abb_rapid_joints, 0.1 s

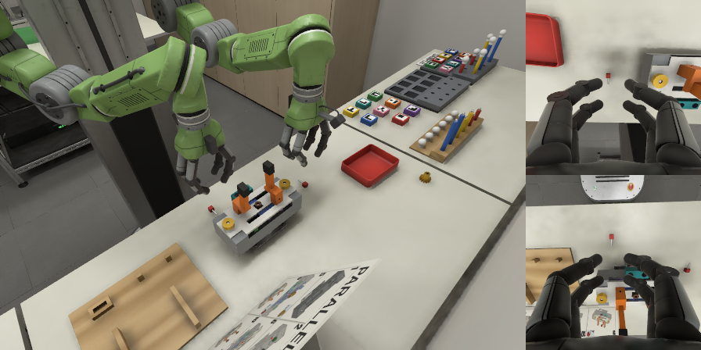R joints -30 -22 75 60 120 148 60, 419 -4 131, 0 0 -100, 0 100 0, 30, tips 18 -23 146, 18 23 146, -18 23 146, -18 -23 146. L joints 2 -16 75 50 127 139 -145, 502 210 127, 2 0 -100, 0 -100 0, 30, tips 18 23 146, 18 -23 146, -18 -23 146, -18 23 146. Torso joints 741. Base. Camera 857 -203 582, -56 45 -69, 66 75 -6
T_ROB_R: MoveAbsJ [-29.7,-21.9,74.6,60.2,120.0,147.9,59.6], vmax, fine, tool0;
T_ROB_R: g_MoveTo 29.7;
T_ROB_R: Set_thumb [18.4,-22.8,146.5];
T_ROB_R: Set_index [18.4,22.9,146.3];
T_ROB_R: Set_middle [-18.4,23.1,146.4];
T_ROB_R: Set_ring [-18.4,-23.4,146.1];
T_ROB_L: MoveAbsJ [1.7,-15.8,75.2,50.2,126.6,139.3,-145.0], vmax, fine, tool0;
T_ROB_L: g_MoveTo 30.3;
T_ROB_L: Set_thumb [18.4,22.9,146.5];
T_ROB_L: Set_index [18.4,-23.4,146.4];
T_ROB_L: Set_middle [-18.4,-23.4,146.4];
T_ROB_L: Set_ring [-18.4,23.4,146.5];
Set_torso [741.0];
Set_base [0.0,0.0,0.0];

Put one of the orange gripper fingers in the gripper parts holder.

T_ROB_R: MoveAbsJ [-27.9,-12.4,79.2,48.1,115.7,152.9,53.6], vmax, fine, tool0;
T_ROB_R: Set_thumb [18.4,-23.3,146.5];
T_ROB_R: Set_index [18.4,22.8,146.3];
T_ROB_R: Set_middle [-18.4,23.3,146.4];
T_ROB_R: Set_ring [-18.4,-23.8,146.4];
T_ROB_L: MoveAbsJ [-0.4,-16.6,84.2,45.8,119.5,148.5,-150.1], vmax, fine, tool0;
T_ROB_L: g_MoveTo 30.1;
T_ROB_L: Set_thumb [18.4,22.7,146.5];
T_ROB_L: Set_index [18.4,-23.3,146.4];
T_ROB_L: Set_middle [-18.4,-23.2,146.4];
T_ROB_L: Set_ring [-18.4,23.3,146.5];
Set_base [-0.1,-0.2,0.0];
